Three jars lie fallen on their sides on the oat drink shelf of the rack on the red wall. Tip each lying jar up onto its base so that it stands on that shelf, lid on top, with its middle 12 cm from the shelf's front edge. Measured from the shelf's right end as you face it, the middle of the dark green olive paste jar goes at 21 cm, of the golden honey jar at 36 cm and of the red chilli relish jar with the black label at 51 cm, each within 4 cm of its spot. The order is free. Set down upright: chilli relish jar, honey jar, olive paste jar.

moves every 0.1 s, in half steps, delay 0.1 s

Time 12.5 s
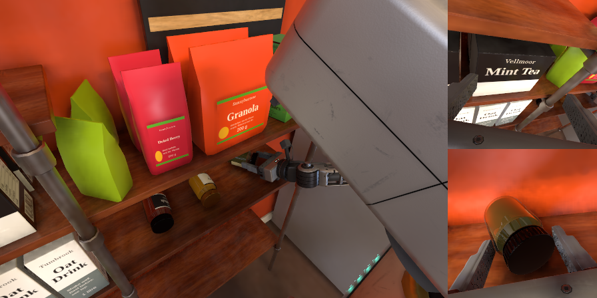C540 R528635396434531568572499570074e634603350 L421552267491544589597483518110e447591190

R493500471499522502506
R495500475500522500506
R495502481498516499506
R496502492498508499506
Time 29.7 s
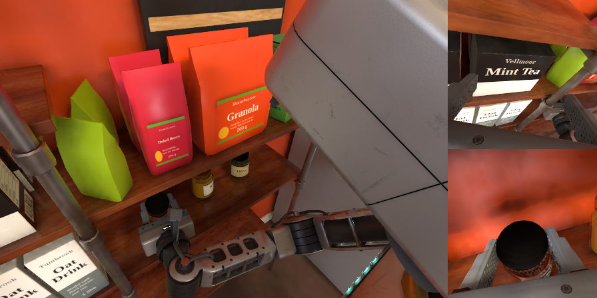C540 R458620340454511588589500546058e550622318 L420552267491544589597483518110e447591190

R483504533
R487508528503500500500
R492510519
R495510512500500500518
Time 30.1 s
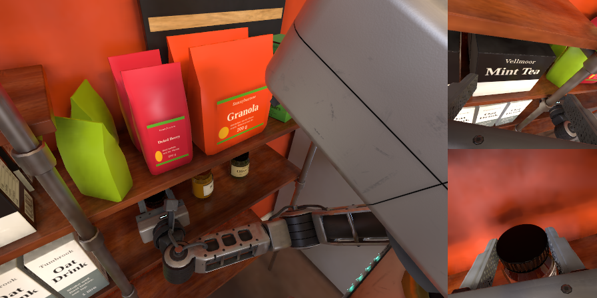C540 R455620346454506588589500546058e549620320 L421552267491544589597483518110e447591190

hold
hold
R500502500
hold
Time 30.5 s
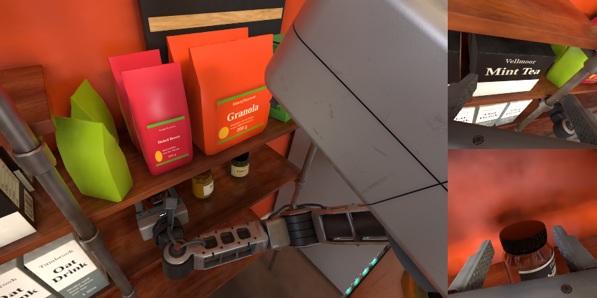C540 R454621348454507588589500546076e549620320 L420552267491544589597483518110e447591190

R500500500
hold
hold
hold
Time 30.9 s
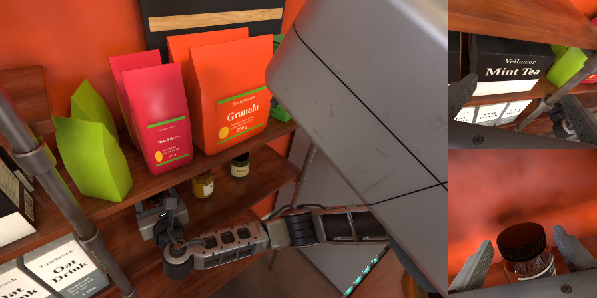C540 R454621348454507588589500546076e549620320 L421552267491544589597483518110e447591190

R511500478
R524500452
R536498431
R544498422
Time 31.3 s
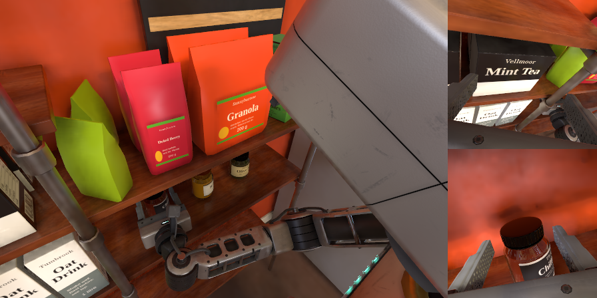C540 R458621341454507588589500546076e550622318 L421552267491544589597483518110e447591190

R548498417
R550496417
R551496420
R551496423
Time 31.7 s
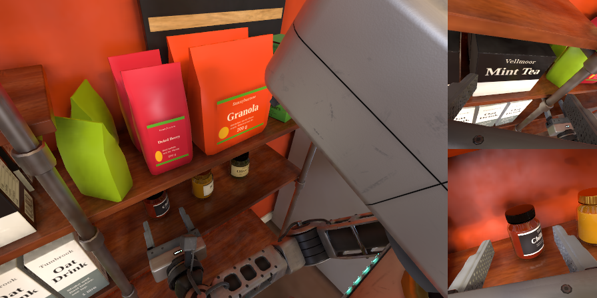C540 R469620321453507588588500547076e555629312 L421552267491544589597483518110e447591190

R542496436
R532496451
R518498476e498500493
R506500492
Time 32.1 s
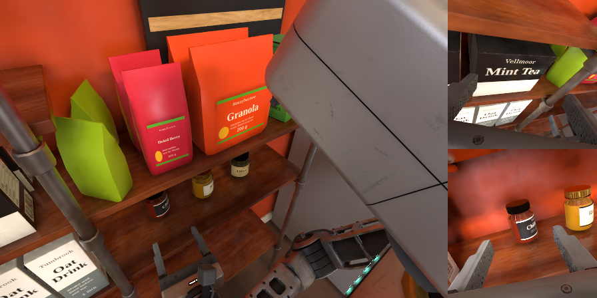C540 R477619311454507588589500546076e556631308 L421552267491544589597483518110e447591190

hold
hold
hold
hold
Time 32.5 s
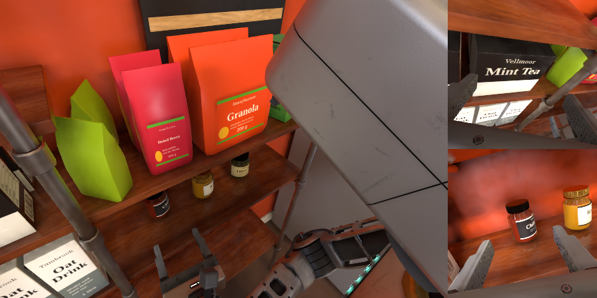C540 R477619311454507588589500546076e556631308 L421552267491544589597483518110e447591190

hold
hold
hold
hold
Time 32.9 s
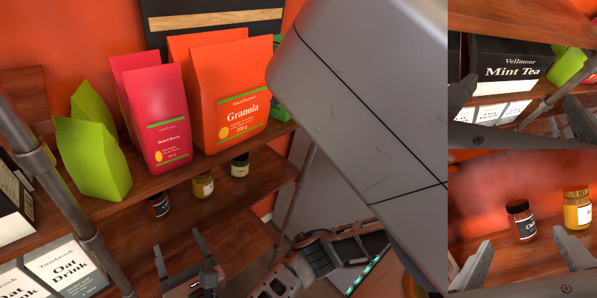C540 R477619311454507588589500546076e556631308 L421552267491544589597483518110e447591190

done
